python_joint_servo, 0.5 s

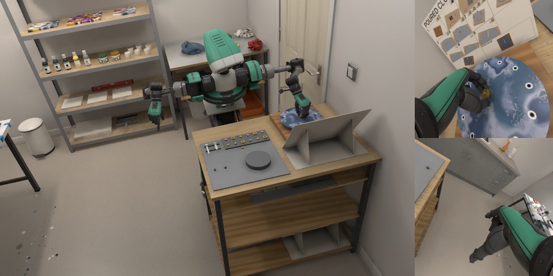R joints 118 106 -71 121 83 -90 32, 399 -475 177, 0 0 -100, 94 -35 0, 70, tips 15 -12 123, 16 102 125, 6 44 74, -10 40 66, -22 39 60. L joints 73 91 -47 125 68 -77 54, 485 372 77, -1 0 -100, -95 -32 1, 18, tips 15 -30 123, 24 -63 124, 6 -63 124, -10 -40 63, -21 -39 57. Torso joints 158. Base. Camera 2097 -416 1246, -80 10 -59, 21 97 -12
right.servo_j([2.060, 1.856, -1.233, 2.105, 1.446, -1.566, 0.554])
right.gripper.move(0.070)
right.move_thumb(0.015, -0.012, 0.123)
right.move_index(0.016, 0.102, 0.125)
right.move_middle(0.006, 0.044, 0.074)
right.move_ring(-0.010, 0.040, 0.066)
right.move_little(-0.022, 0.039, 0.060)
left.servo_j([1.275, 1.595, -0.824, 2.187, 1.188, -1.349, 0.943])
left.gripper.move(0.018)
left.move_thumb(0.015, -0.030, 0.123)
left.move_index(0.024, -0.063, 0.124)
left.move_middle(0.006, -0.063, 0.124)
left.move_ring(-0.010, -0.040, 0.063)
left.move_little(-0.021, -0.039, 0.057)
torso.move(0.158)
base.move(0.000, 0.000, 0.000)

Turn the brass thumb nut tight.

right.servo_j([2.059, 1.857, -1.235, 2.104, 1.446, -1.564, 0.552])
right.move_thumb(0.016, -0.012, 0.123)
right.move_index(0.015, 0.105, 0.124)
right.move_little(-0.021, 0.039, 0.060)
left.servo_j([1.260, 1.678, -0.839, 2.086, 1.520, -1.091, 0.324])
left.gripper.move(0.002)
left.move_thumb(0.016, -0.051, 0.117)
left.move_index(0.022, -0.053, 0.122)
left.move_middle(0.006, -0.056, 0.122)
left.move_ring(-0.010, -0.041, 0.058)
left.move_little(-0.021, -0.040, 0.053)
